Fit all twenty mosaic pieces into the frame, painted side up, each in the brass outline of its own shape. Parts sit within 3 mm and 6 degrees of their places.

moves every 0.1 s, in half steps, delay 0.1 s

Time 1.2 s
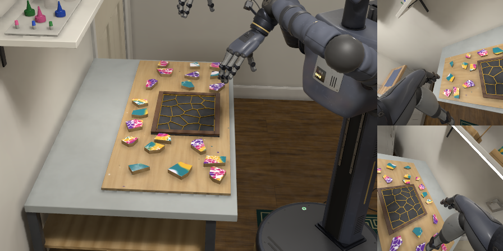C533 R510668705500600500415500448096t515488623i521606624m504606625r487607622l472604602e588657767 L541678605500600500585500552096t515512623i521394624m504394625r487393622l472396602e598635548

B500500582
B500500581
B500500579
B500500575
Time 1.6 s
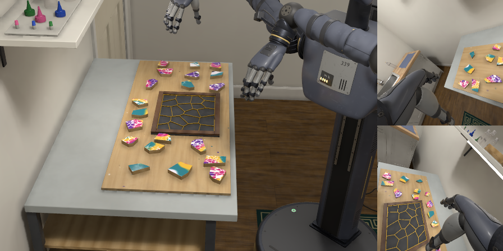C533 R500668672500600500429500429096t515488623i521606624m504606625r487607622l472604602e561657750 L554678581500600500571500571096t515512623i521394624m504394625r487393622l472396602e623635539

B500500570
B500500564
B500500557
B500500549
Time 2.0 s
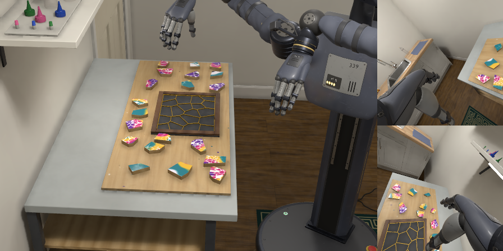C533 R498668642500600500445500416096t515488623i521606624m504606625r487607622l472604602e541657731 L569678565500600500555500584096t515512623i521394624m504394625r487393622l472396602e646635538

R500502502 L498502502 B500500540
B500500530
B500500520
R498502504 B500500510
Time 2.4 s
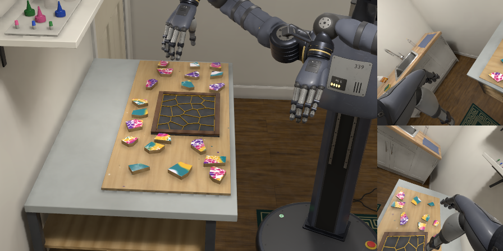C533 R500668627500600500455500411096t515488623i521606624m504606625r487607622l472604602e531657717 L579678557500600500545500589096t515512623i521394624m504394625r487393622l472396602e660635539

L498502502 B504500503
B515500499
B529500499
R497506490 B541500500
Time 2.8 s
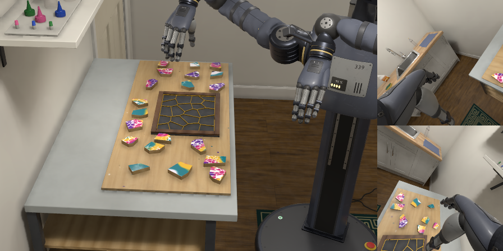C533 R499668623500600499456499410096t515488623i521606624m504606625r487607622l472604602e529657713 L578678555500600499544501590096t515512623i521394624m504394625r487393622l472396602e660635537

B551500500
B558500500
B562500500
B563500500
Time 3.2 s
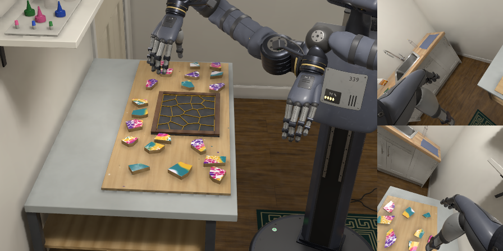C533 R488668601500600500456500410096t515488623i521606624m504606625r487607622l472604602e520657695 L568678533500600500544500590096t515512623i521394624m504394625r487393622l472396602e651635519

B561500500
B557500500
B549500501
B538500501
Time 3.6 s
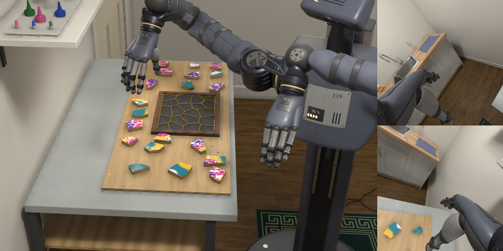C533 R471671578502600500456501410096t515488623i521606624m504606625r487607622l472604602e509656672 L551680509502600500544499590096t515512623i521394624m504394625r487393622l472396602e642635495

B525500501
B511500500
B502500496
B499500488
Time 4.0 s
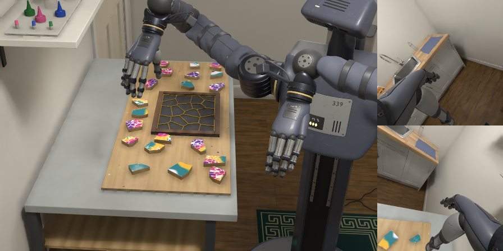C533 R474668569499600501456500410096t515488623i521606624m504606625r487607622l472604602e505656662 L554678501499600500544500590096t515512623i521394624m504394625r487393622l472396602e640635483

B500500476
R504498504 B500500466
B500500456
L508500501 B500500448
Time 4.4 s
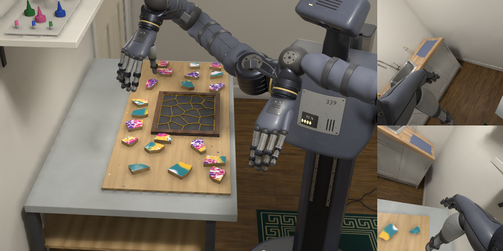C533 R471669582500600500449500414096t515488623i521606624m504606625r487607622l472604602e510656669 L545679507500600500551500586096t515512623i521394624m504394625r487393622l472396602e633635482

B500500440
R500502504 B500500434
L500502502 B500500428
R508496499 B500500424
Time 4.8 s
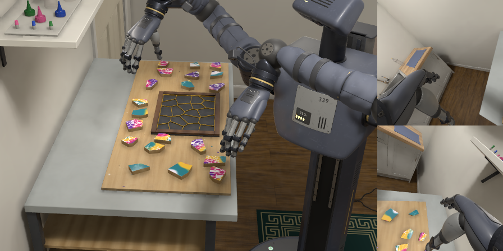C533 R471669609500600500434500425096t515488623i521606624m504606625r487607622l472604602e525656686 L530679522500600500566500575096t515512623i521394624m504394625r487393622l472396602e614635481

B500500421
L506500501 B500500419
B500500418
B500500418
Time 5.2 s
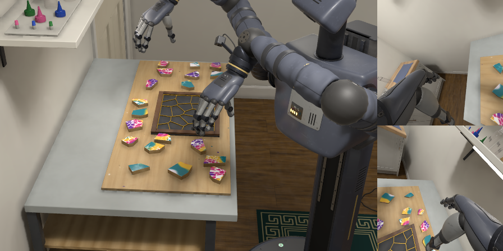C533 R480669642500600500419500442096t515488623i521606624m504606625r487607622l472604602e549656704 L516678543500600500581500558096t515512623i521394624m504394625r487393622l472396602e588635485

B499500420
B499500425
B500500432
L506502495 B500500439
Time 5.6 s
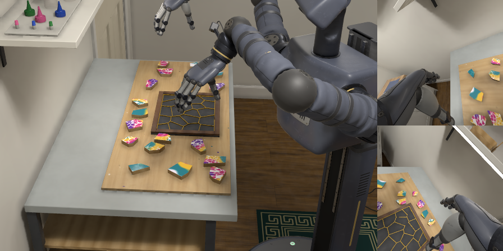C533 R495669672500600500407500462096t515488623i521606624m504606625r487607622l472604602e577656717 L508678568500600500593500538096t515512623i521394624m504394625r487393622l472396602e563635495

B500500446
B500500454
R504498496 B501500463
L504500498 B500500474
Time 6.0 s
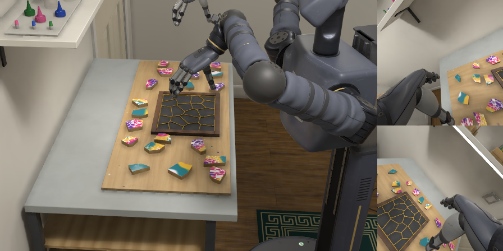C533 R508669689500600500403500477096t515488623i521606624m504606625r487607622l472604602e598656722 L505679584500600500597500523096t515512623i521394624m504394625r487393622l472396602e548635505

B500500485
R496506515 L499500514
hold
hold
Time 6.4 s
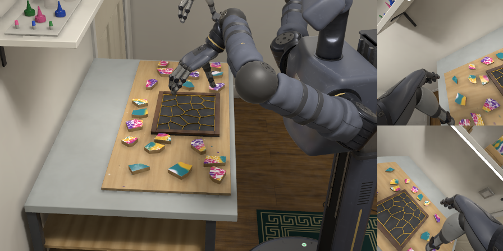C533 R512668693500600500402500481096t515488623i521606624m504606625r487607622l472604602e605657723 L505678588500600500598500519096t515512623i521394624m504394625r487393622l472396602e542634512

hold
hold
hold
hold
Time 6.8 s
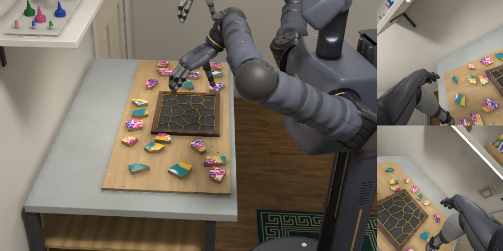C533 R512668693500600500402500481096t515488623i521606624m504606625r487607622l472604602e605657723 L505678588500600500598500519096t515512623i521394624m504394625r487393622l472396602e542634513

hold
L502502502
hold
hold
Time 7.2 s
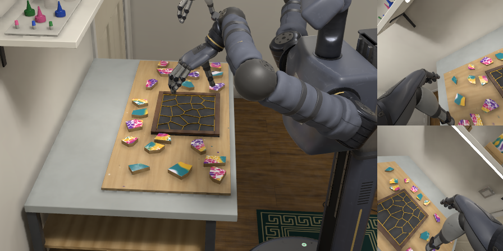C533 R512669693500600500402500481096t515488623i521606624m504606625r487607622l472604602e605657723 L505678588500600500598500519096t515512623i521394624m504394625r487393622l472396602e542634513

Ri499500500m500491500r500498500 L504500500
Ri497500500m500470494r500475500l501490505
Ri495500500m501447474r501445484l504460505
Ri495500500m502449453r502441459l507438483
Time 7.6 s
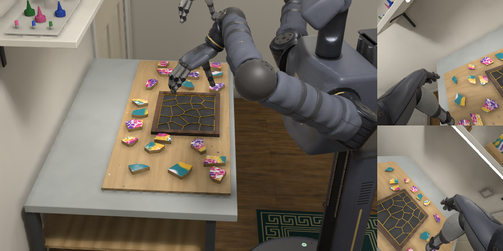C533 R512669693500600500402500481092t515488623i519606624m504585622r487591622l472598605e605657723 L505678588500600500598500519096t515512623i521394624m504394625r487393622l472396602e542634513

R504502500m502470457r502462446l506448457
Rr502487462l503476456
Rr501499484l500498473
Rm500500498l500500493
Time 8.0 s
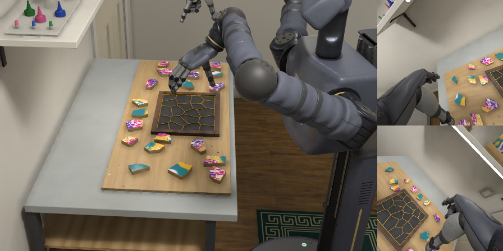C533 R512669693500600500402500481071t515488623i515605624m506544575r490540568l479538566e605657723 L505678588500600500598500519096t515512623i521394624m504394625r487393622l472396602e542634513

Rr500500498l501500498
Rr500500499l501500498 L504502500
Rl501500498
Rl500500499
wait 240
R502506504500502500500
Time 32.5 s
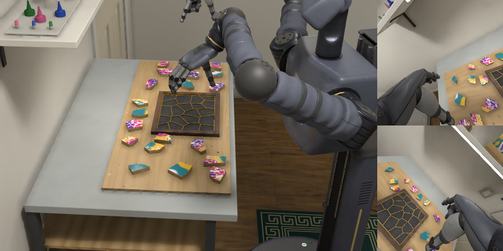C533 R512669693500600500402500481072t515488623i515605624m506544574r490540566l479538560e605657723 L505678588500600500598500519096t515512623i521394624m504394625r487393622l472396602e542634513

R499514514500510498500
R495524527498518498500e477508507
R490536541498526498500e475516509
R490548553498534496500e479516508
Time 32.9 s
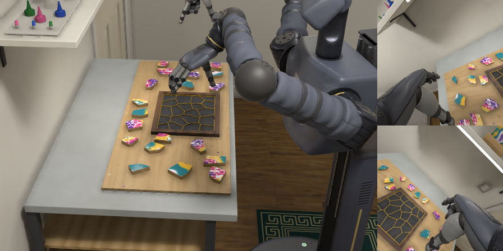C533 R510672697501600499401501490072t515488623i515605624m506544574r490540566l479538560e606658723 L505678588500600500598500519096t515512623i521394624m504394625r487393622l472396602e542634513

R489562564497542494500e481512506
R489570570498546496500e483522508
R492578573500550496500e481528510
R496584575502550498500e481526508
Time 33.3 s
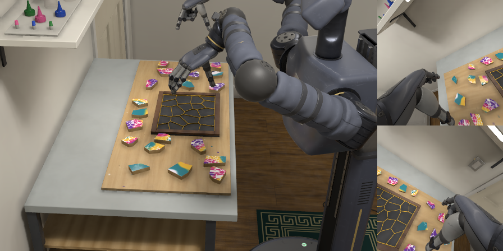C533 R507685710504600495402505521072t515488623i515605624m506544574r490540566l479538560e607662723 L505678588500600500598500519096t515512623i521394624m504394625r487393622l472396602e542634513

R498590575504550498500e479526508
R504592572504548500500e481530508
R507590564504544502500e483532508
R510584555506540501500e483532508
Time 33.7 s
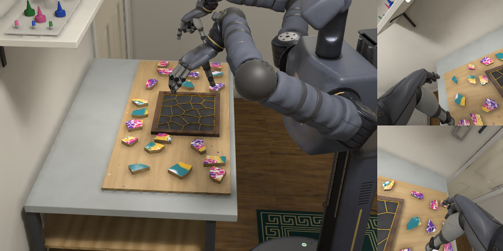C533 R507704726504600495416506554072t515488623i515605624m506544574r490540566l479538560e608668724 L505678588500600500598500519096t515512623i521394624m504394625r487393622l472396602e542634513

R511578547506536501500e475524507
R510568539506530503500e477520507
R509558529506522503500e477520507
R508544521504516504500e479516506
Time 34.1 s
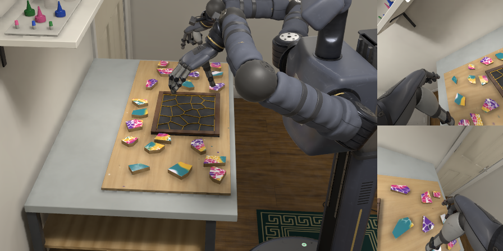C533 R508720736501600498432502573072t515488623i515605624m506544574r490540566l479538560e609674724 L505678588500600500598500519096t515512623i521394624m504394625r487393622l472396602e542634513

R507534513504512502500e477512507
R507518507e479510506
R504508502e479506506
Re476500505
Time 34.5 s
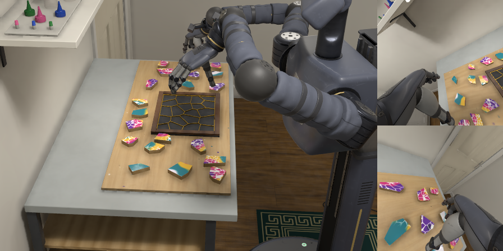C533 R509726738500600500437500578072t515488623i515605624m506544574r490540566l479538560e609676724 L505678588500600500598500519096t515512623i521394624m504394625r487393622l472396602e542634513

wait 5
R504502500
hold
hold
R504500502
hold
hold
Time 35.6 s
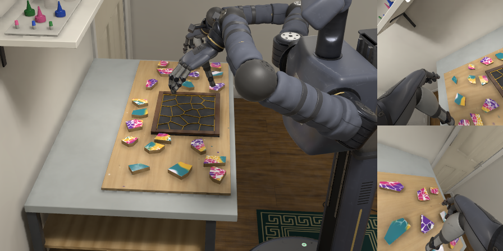C533 R510726738500600500437500578072t515488623i515605624m506544574r490540566l479538560e610677724 L505678588500600500598500519096t515512623i521394624m504394625r487393622l472396602e542634513

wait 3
R502504500 L506504483
R502508500t500504501i500490502 L512506465
R504512498t500512502i500483502 L519510434
R504514498i500484501 L525512409
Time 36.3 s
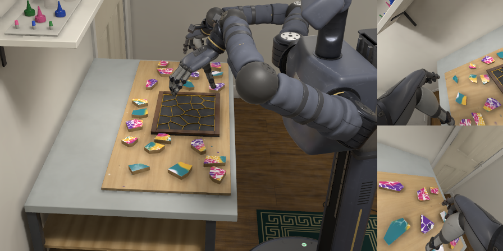C533 R509727738500600500437500578070t515489623i515603624m506544574r490540566l479538560e610677724 L506679585500600500598500519096t515512623i521394624m504394625r487393622l472396602e543635509

R504518500500502500500t500513500i500489500 L530516388
R504520500t500509500i500491500 L533518378e558536385
R504522500t500509499i500495500 L533518374
R504522500t500505500i500500499 L533518374
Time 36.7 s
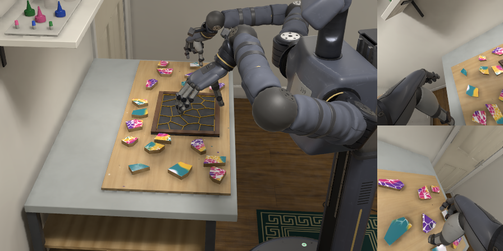C533 R510730738500600500438500578045t515504625i515585626m506544574r490540566l479538560e609676724 L511682562500600500598500519096t515512623i521394624m504394625r487393622l472396602e552640487

R502522502t500509500i501491499m500500499r500500499l500501499 L533518376
R502522502t500502500i500498500m500499500r499500500 L533518374
R504522500t500503500i500496501m500499500 L533518374e612558422
R504524500i500503501m500500501 L535518374
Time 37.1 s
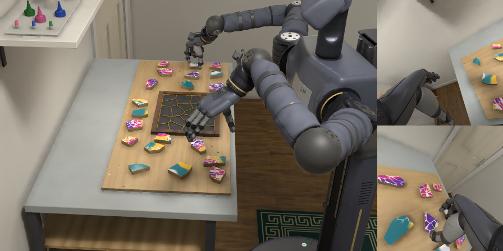C533 R510735738500600500438500578033t515512625i516578625m506543574r490540566l479539559e609676724 L517686535500600500598500519096t515512623i521394624m504394625r487393622l472396602e572652465

R504526500i500502500m500501500 L535516374
R502526502r501500500 L533518374
R502524502 L531518374
R502520502 L531518376
